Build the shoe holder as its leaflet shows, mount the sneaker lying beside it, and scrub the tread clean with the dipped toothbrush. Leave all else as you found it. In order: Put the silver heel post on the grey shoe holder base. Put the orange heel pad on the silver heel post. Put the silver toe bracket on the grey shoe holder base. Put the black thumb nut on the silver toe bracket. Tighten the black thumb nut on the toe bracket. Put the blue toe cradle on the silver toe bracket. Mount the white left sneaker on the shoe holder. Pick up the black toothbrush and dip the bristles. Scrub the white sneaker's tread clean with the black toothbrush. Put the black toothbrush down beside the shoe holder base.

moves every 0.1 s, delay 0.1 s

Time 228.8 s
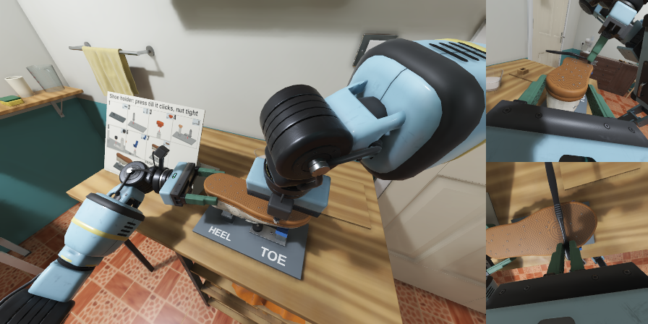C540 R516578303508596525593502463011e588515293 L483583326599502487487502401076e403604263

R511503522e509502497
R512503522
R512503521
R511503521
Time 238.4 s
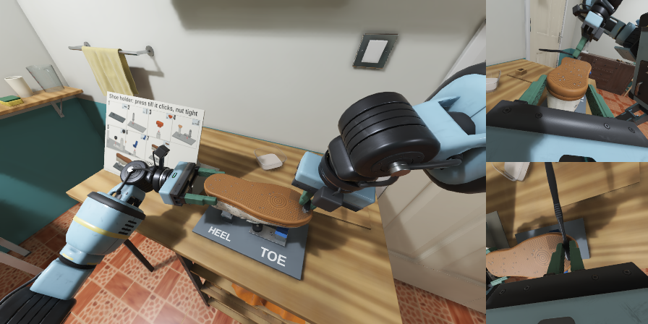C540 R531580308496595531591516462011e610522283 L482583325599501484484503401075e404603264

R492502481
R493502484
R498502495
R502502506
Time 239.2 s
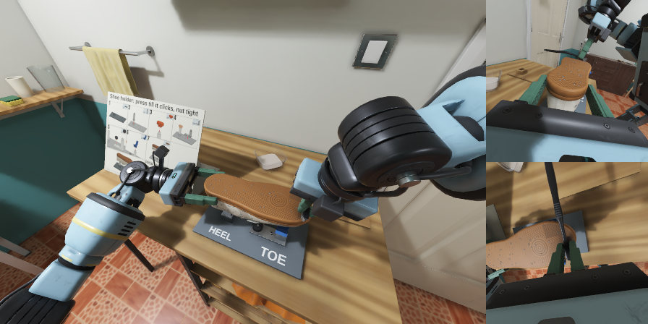C540 R530580305495596529591516463011e610523284 L482583325599502486485502401075e403603264

R508503519
R506503515
R502502504
R498502494
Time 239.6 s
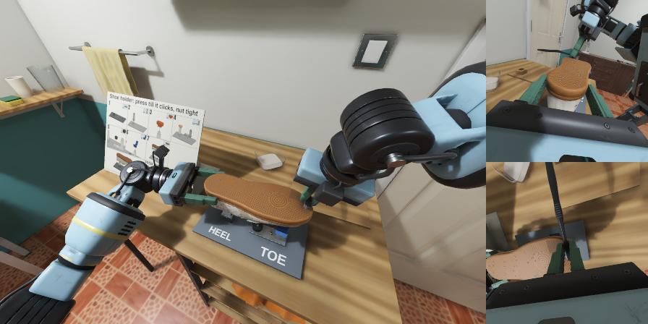C540 R533580312495596529591516463011e612523282 L482583325599501485485502401075e403603264

R494502486
R491502480
R490502478
R491502479
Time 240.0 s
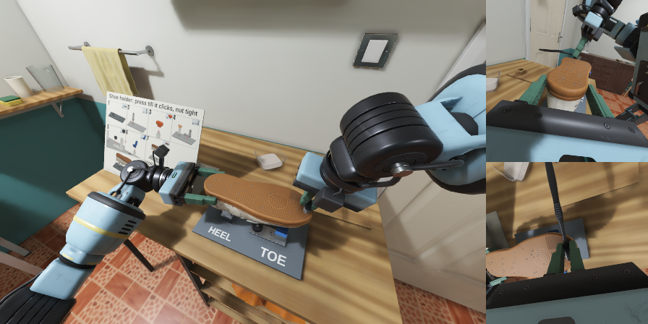C540 R532580308496595530591516462011e611522283 L482583325599501484484502401075e404603264

R492502482
R494502486
R499503497
R504503509
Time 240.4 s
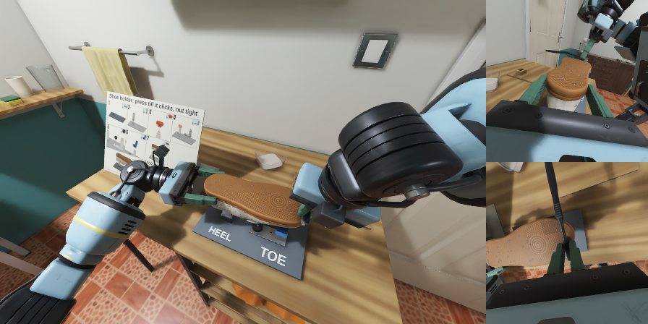C540 R529580301496595531591516462011e609521284 L482583325599502484484503401075e404603264

R508503518
R511503524e506505496
R511503523e506504496
R508503518e505503497
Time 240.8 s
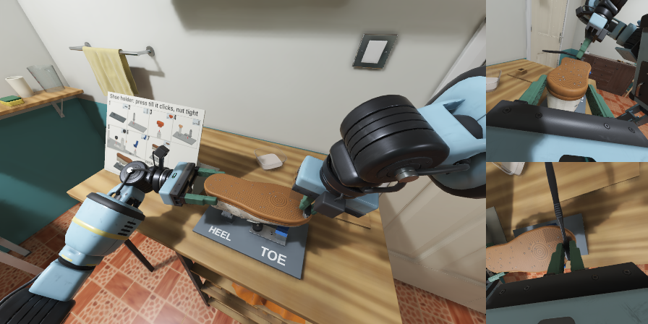C540 R532580307495595530591516462012e611523283 L482583325599501485485502401075e403603264

R502502505
R496502492
R492502481
R490502475
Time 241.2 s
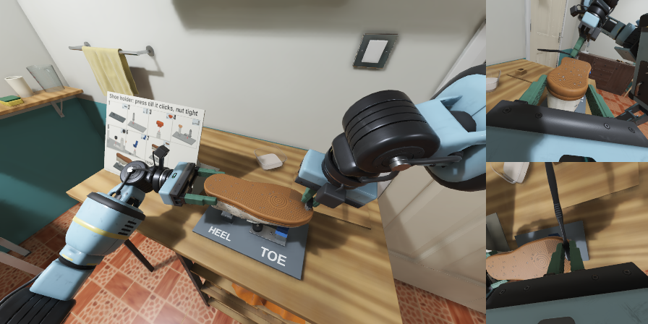C540 R533580310495595530591516462011e612523282 L482583325599501484484502401074e404603264

R489502476
R491502481
R497502494
R503502507
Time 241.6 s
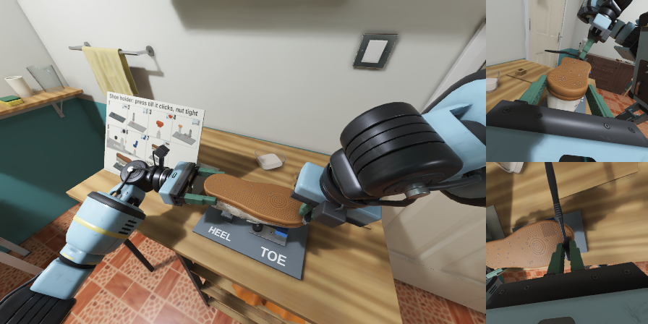C540 R530580302496595531591516462011e609521284 L482583325599502484484503401074e404603264

R508502517
R510503522e507505496
R510503521e506503496
R508502517e504502497
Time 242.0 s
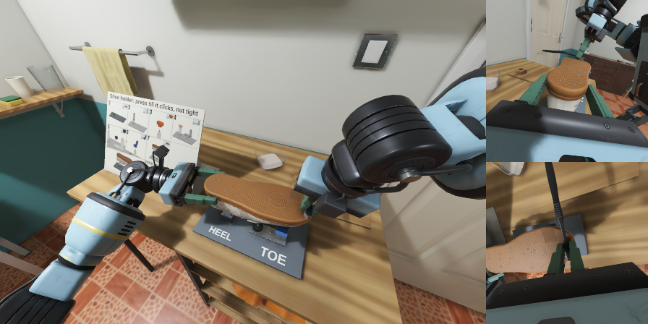C540 R532580307495596529591516462011e612523283 L482583325599501485485502401074e403603264

R502502505
R496502492
R492502482
R490502477
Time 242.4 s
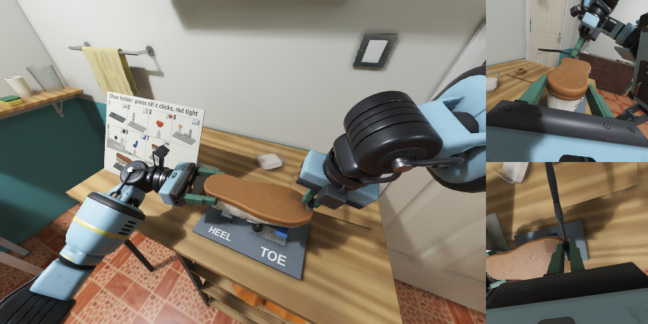C540 R533580309495595530591516462011e613523282 L482583325599501484484502401074e404603264

R490502478
R492502482
R497502494
R503502507
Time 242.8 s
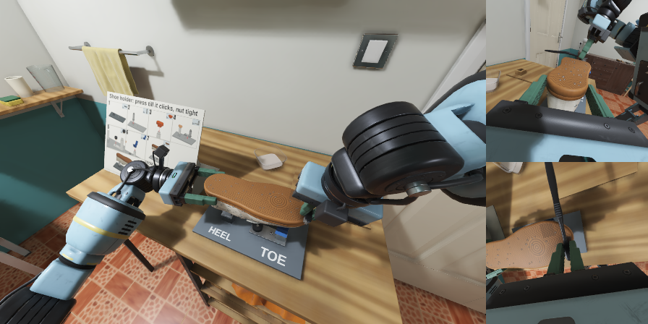C540 R530580302496595530591516462012e610522283 L482583325599501484484503401074e404603264

R508502516
R510502521
R509502521e504503497
R507502517e503502498
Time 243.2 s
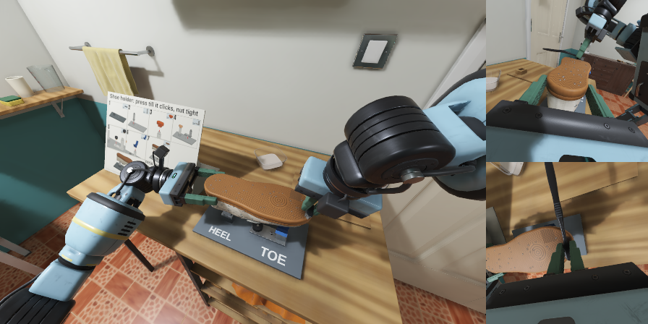C540 R533580307495596529591516463012e613524282 L482583325599501485485502401074e403603264

R504502510e502499498
Re501499499
hold
hold
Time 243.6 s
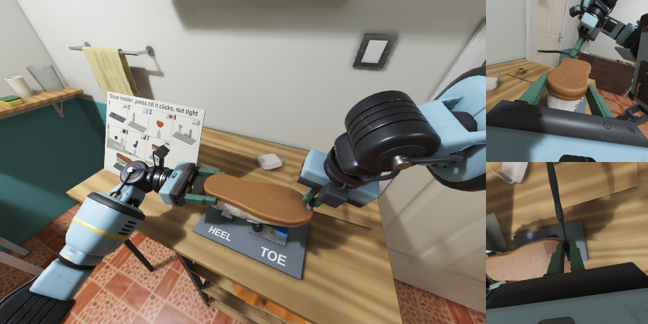C540 R535581311495595529591516462012e614524281 L482583325599501485485502401074e404603264

R497501503500499500500
R494500504499499500500
R490500502
R488500499
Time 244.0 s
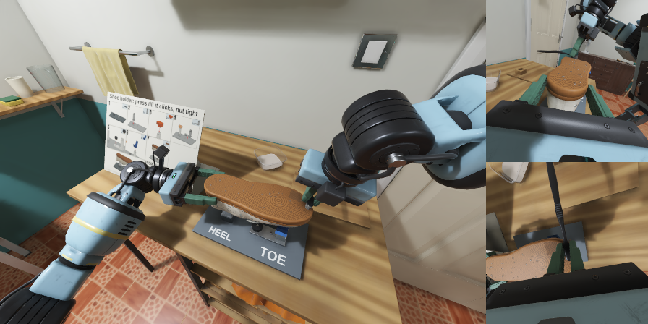C540 R534580312495596529592515463012e612524282 L482583325599502485485502401074e403603264

R490500504
R494500512
R497500518
R499500518
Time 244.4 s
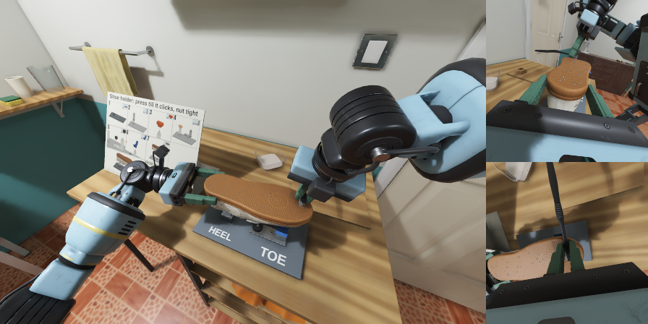C540 R531580314496596528592515463012e609523285 L482583325599502485485502401074e404603264

R500500512
hold
hold
hold
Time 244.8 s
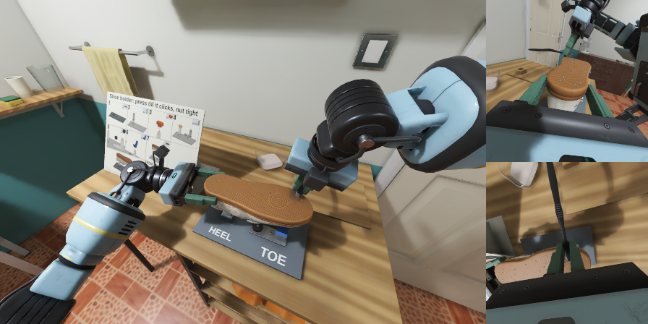C540 R530580319495596528592516463012e608524285 L482583325599501484484502401074e404603264

R497501494497500502500
R494502488495500503500
R492502485496499502500
R492502485
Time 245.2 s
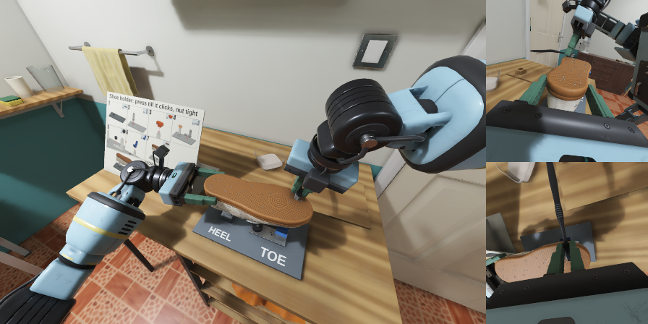C540 R529580316493596526591517462012e608524285 L482583325599502484484502401074e403603264

R497502495
R503503506499500500500
R507504514e503501498
R508504515
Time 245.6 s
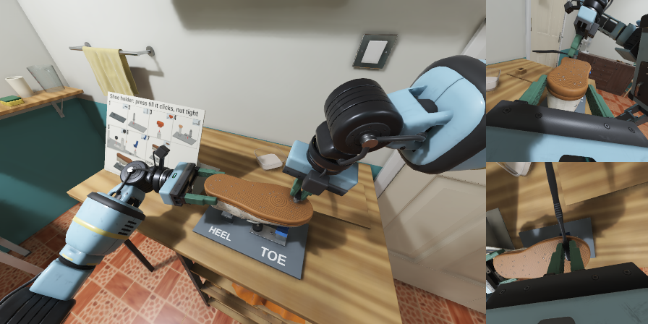C540 R528580316492597524591516463011e608524286 L482583325599502485485501401074e404603264

R504504505
R498502492
R495502485
R494502483
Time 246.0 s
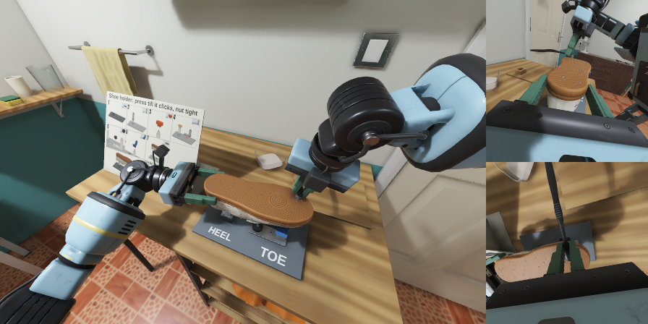C540 R529579316493597525591517463011e609524285 L482583325599502484484502401074e403603264

R499503493
R504504506
R507504513
R508504515
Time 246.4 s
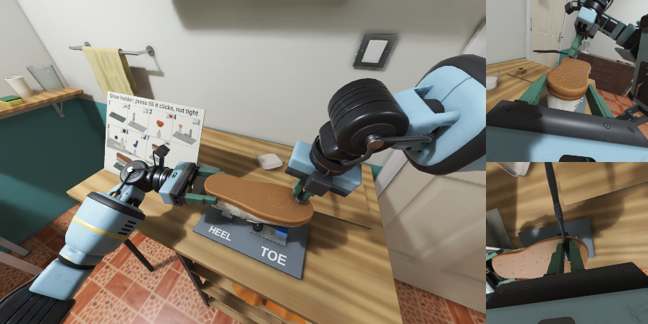C540 R529580315492597524591516463011e609524285 L483582325599502485485501401074e404603264

R503504505
R498502493
R495502485
R494502483
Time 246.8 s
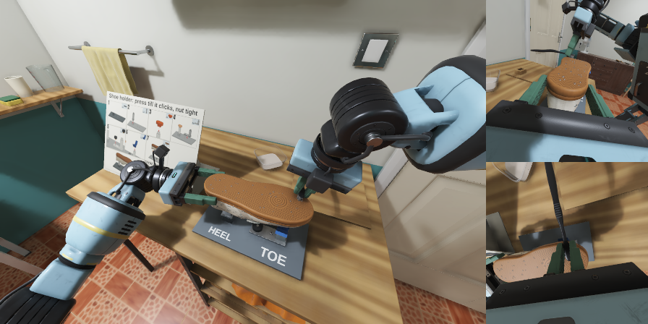C540 R530580315493597525591516463011e610524284 L482583325599501484484502401074e403603264

R498503493
R503504505e501500499
R507504512
R508504515
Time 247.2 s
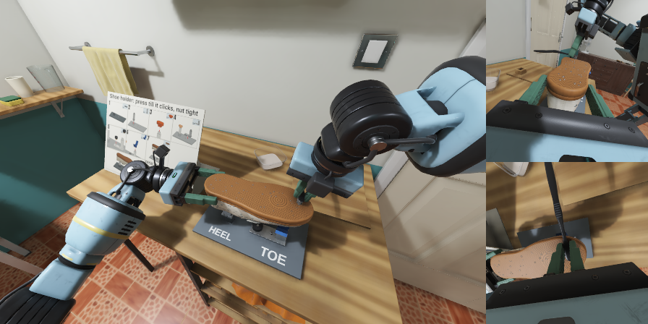C540 R530580315492597524591516463011e610524285 L483583325599502485485501401074e404603264

R503504505
R498502493
R495502486 L501500503501498500490
R493502484 L500500502
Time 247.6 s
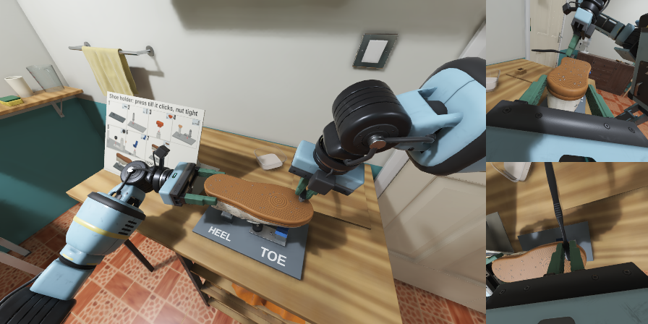C540 R531580315493597525591516463011e610525284 L482583325599501484484502401074e404603264

R495502488
R497502493
hold
hold
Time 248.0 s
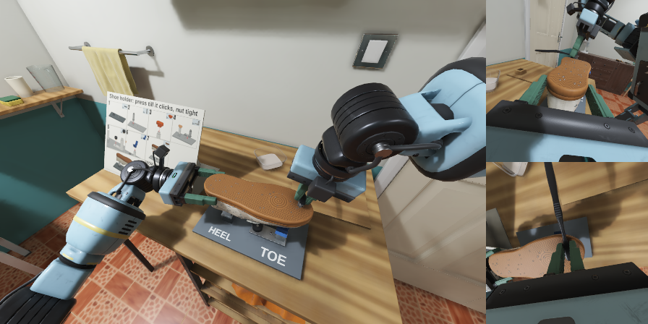C540 R530580312493597525591516463011e610524284 L482583325599501484484502401074e404603264

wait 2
R498494498
R497486498499499500500
R488480499500497498500
R478480498501494496500
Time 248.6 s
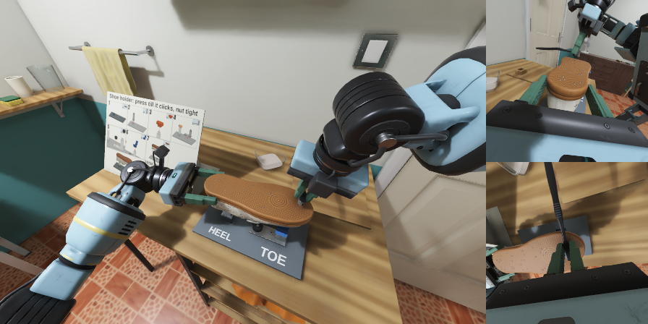C540 R529576311493597524592516463011e609523284 L482583325599501484484502401074e404603264

R467481498502491494500e464478514
R460482498502489493500e455477515
R458483497502489493500e452479513
R460485497503490494500 L501500502
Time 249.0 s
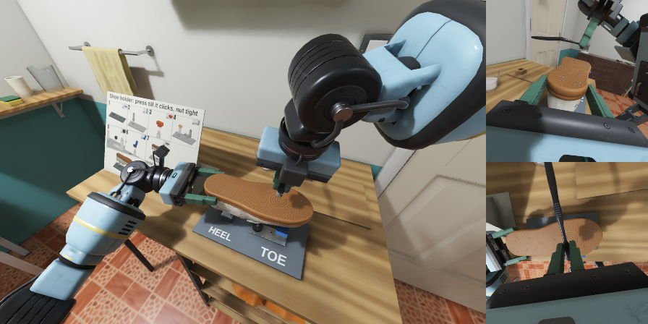C540 R514568310499597525597508477011e595514290 L482583325599501484484502401074e404603264

R469488498502492495500
R480492499501494497500
R491496500501497499500
hold
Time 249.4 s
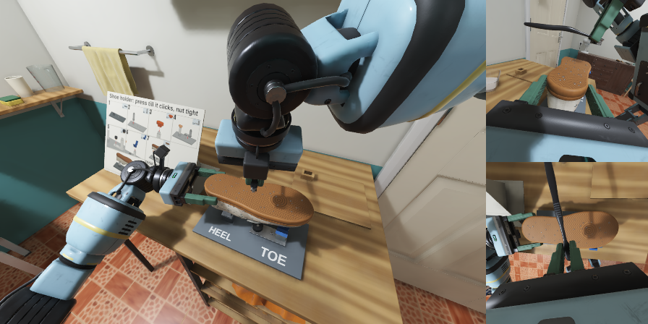C540 R502563310502596528599501488011e579509293 L483583325599501484484502401074e404603264

hold
R500500500
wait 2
L501500502500497500531
hold
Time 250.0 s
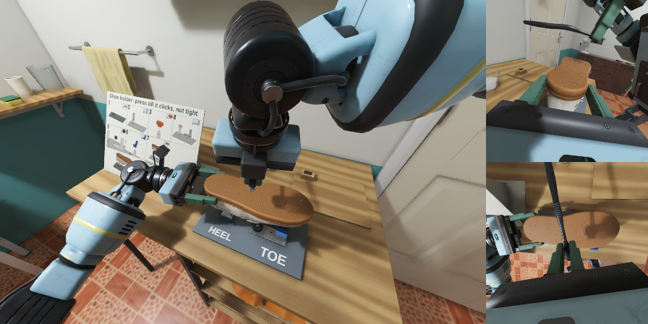C540 R502563310502596528599502488011e578508293 L482583325599501484484502401074e404603264

hold
hold
R500500500500499500500 L498500500
R498501498500496499500 L491499501
